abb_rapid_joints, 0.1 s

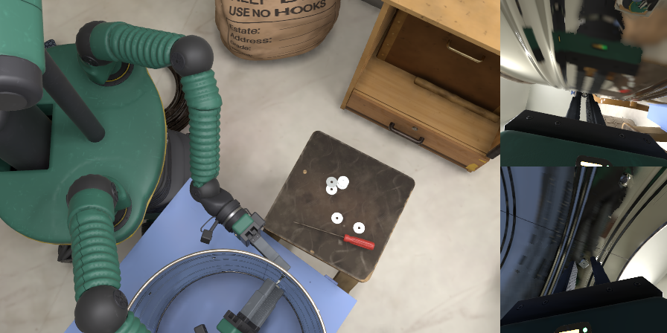R joints 77 52 22 93 62 91 -85, 460 -418 802, 65 76 0, -43 37 82, 32. L joints -23 58 45 100 3 -60 -130, 486 -371 802, 67 -75 -1, 2 3 -100, 13. Torso joints 355. Base. Camera 403 -496 2012, 2 29 -96, 100 -5 0
T_ROB_R: MoveAbsJ [77.1,52.2,22.1,93.1,62.0,90.7,-84.6], vmax, fine, tool0;
T_ROB_R: g_MoveTo 32.1;
T_ROB_L: MoveAbsJ [-22.6,57.6,45.4,100.5,2.8,-60.0,-130.4], vmax, fine, tool0;
T_ROB_L: g_MoveTo 13.2;
Set_torso [355.5];
Set_base [0.0,0.0,0.0];

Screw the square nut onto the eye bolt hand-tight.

T_ROB_R: MoveAbsJ [78.7,52.9,24.4,92.8,60.6,89.6,-100.7], vmax, fine, tool0;
T_ROB_R: g_MoveTo 0.1;
T_ROB_L: MoveAbsJ [-22.6,57.5,45.4,100.4,2.7,-59.8,-130.4], vmax, fine, tool0;
T_ROB_L: g_MoveTo 0.5;
Set_base [0.0,0.1,0.0];
